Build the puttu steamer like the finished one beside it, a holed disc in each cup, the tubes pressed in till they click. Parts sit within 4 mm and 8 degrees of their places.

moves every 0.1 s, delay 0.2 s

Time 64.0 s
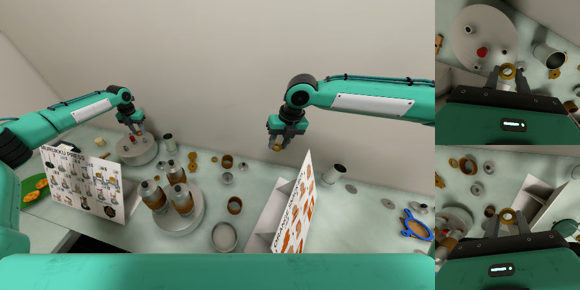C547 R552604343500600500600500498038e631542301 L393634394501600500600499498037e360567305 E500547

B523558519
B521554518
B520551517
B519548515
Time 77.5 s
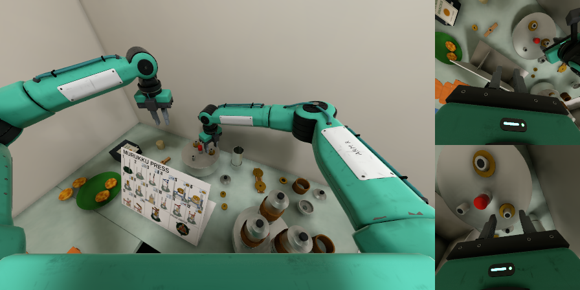C547 R489647380500600500572500569052e568568335 L443594365500600500600500502026e369552309 E500547

R544472480500513500500e546480490
R546477478500514500504e547486487
R547479478499514500500e546486484
R547479478499514500505
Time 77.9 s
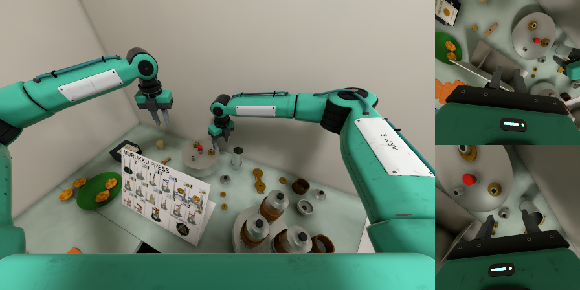C547 R504633374500600501583499556063e585557332 L443595365500600500600500502026e369552310 E500547

R547480478499513500500
R548481478500513500505
R548481478500514500500
R547480478499514500503e539490471
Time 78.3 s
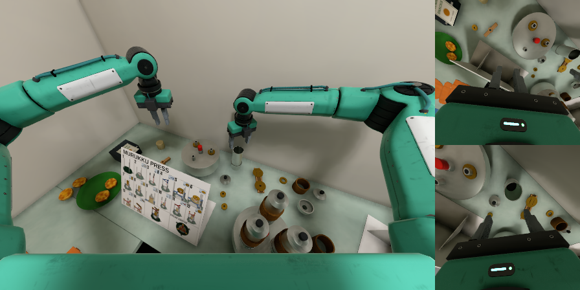C547 R524624364500600500593500537072e607550323 L443594365500600500600500502026e369552310 E500547

R547480478499513499500e537490469
R547480478499513499500e538493465
R547480478500514500500e535496463
R545481479500513500500e533498462
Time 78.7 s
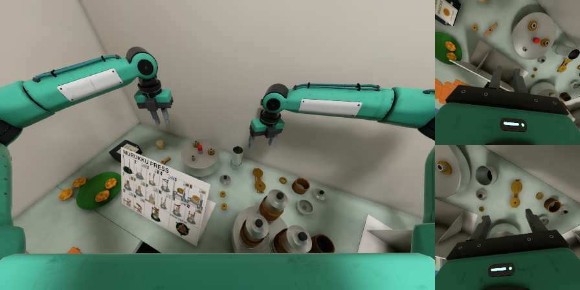C547 R545615355500600501599500517080e626546309 L443595365500600500600500502026e369552310 E500547

R543482480499512500500
R535485484499510499500
R523490489500507499500
R511494494500504500500
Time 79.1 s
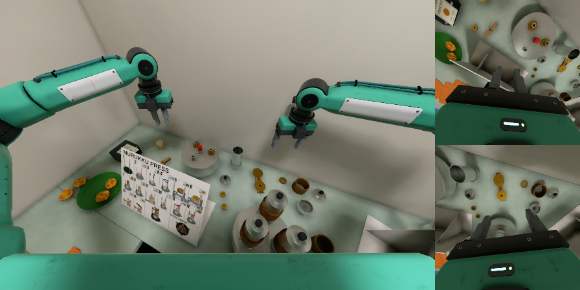C547 R565607346499600500600501497080e641546292 L443595365500600500600500502026e369552310 E500547

hold
R500499499
hold
hold
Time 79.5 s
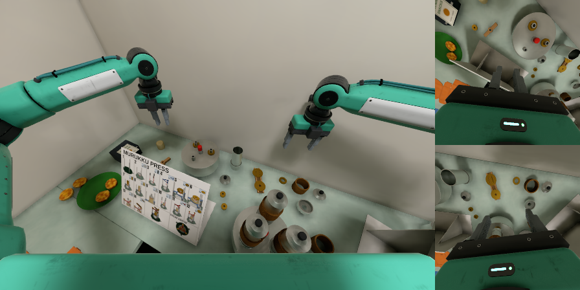C547 R572605343499600500599501490080e645546285 L443595366500600500600500502026e369552310 E500547

hold
hold
R498499499
hold
hold
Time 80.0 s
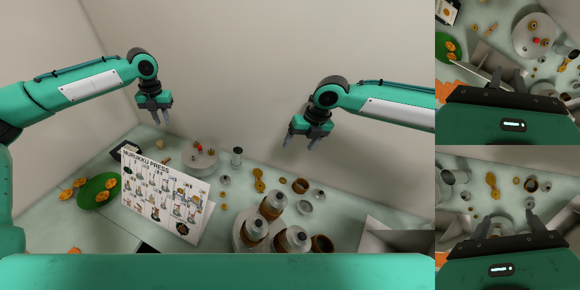C547 R572605343500600500599500490080e645546285 L443595366500600500600500502026e369552310 E500547

R499499499
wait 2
B498495499
B496487496
B493478493
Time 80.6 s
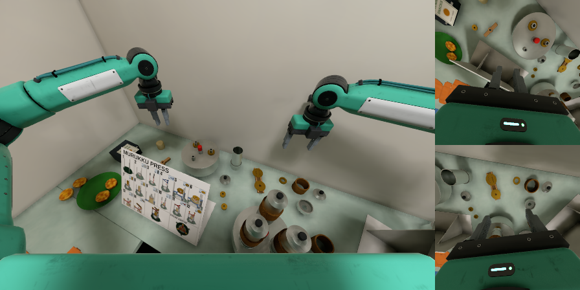C547 R571605343500600500599500490080e646546285 L443595366500600500600500502026e370552310 E500547

R505500498500500500500 B489470490
B486461488
B484454486
B482449484
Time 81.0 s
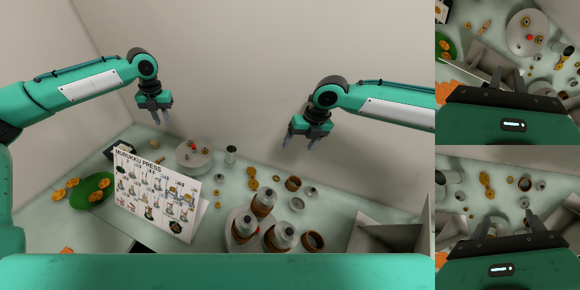C547 R572605343500600500599500490080e646546285 L443595365501600500600499502026e370552309 E500547

B480444482
B479440481
B478439481
B477437480
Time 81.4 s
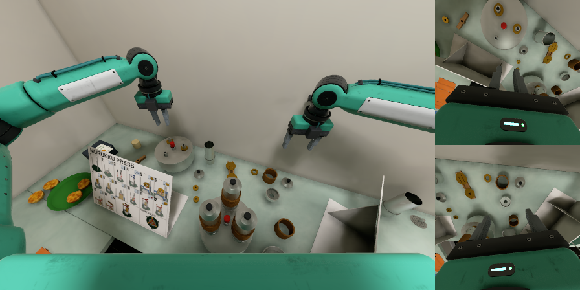C547 R572605343500600500599500490080e646546285 L443595365501600500600499502026e369552310 E500547

B477437480
B478439481
B479442482
B481446483
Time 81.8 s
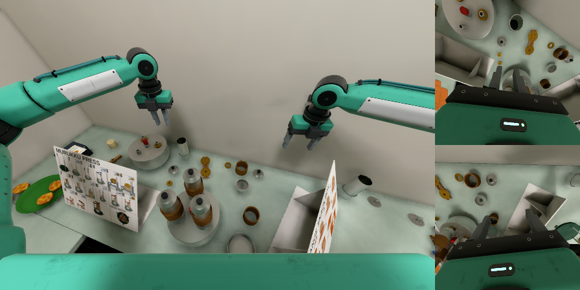C547 R571605343500600500599500490080e648546284 L442595365500600500600500502026e372552310 E500547

B483452484
B485458486
B488465489
B491473492
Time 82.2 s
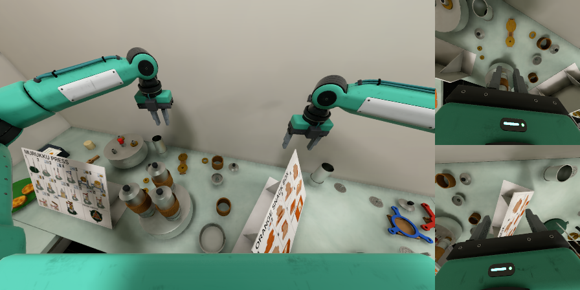C547 R571605343500600500599500490080e644546286 L442595366500600500600500502026e368552310 E500547

B494482494
B497491497
B499495499
B499491498
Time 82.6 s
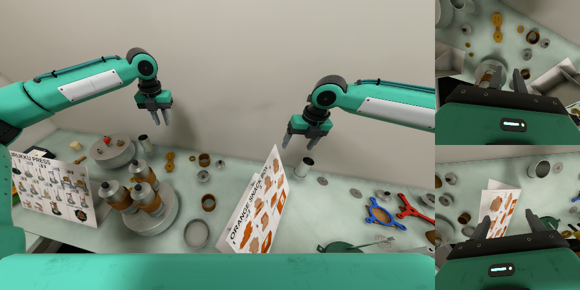C547 R571605344500600500599500490080e644546286 L442595366500600500600500502026e368552310 E500547

B498482495
B497472492
B495462489
B494454487
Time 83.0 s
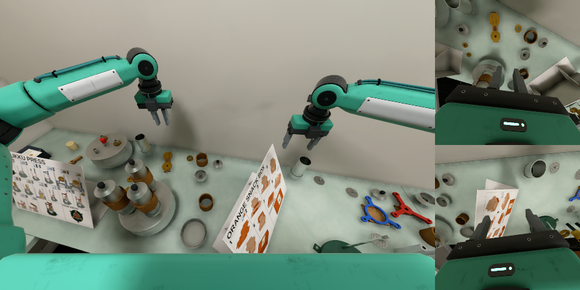C547 R572604343501600500599499490080e649546285 L443595365501600500600499502026e373552310 E500547

B494449485
B493444483
B492439482
B492435481
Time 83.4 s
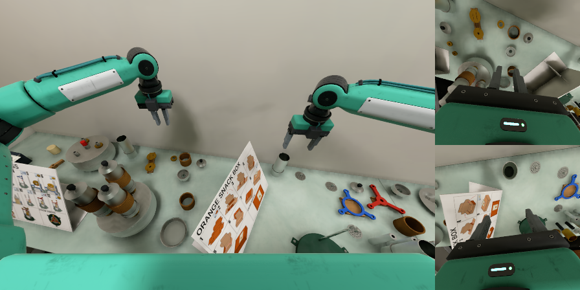C547 R572605343500600500599500490080e645546286 L443595365500600500600500502026e369552310 E500547

B492434480
B491433480
B491434481
B492437482
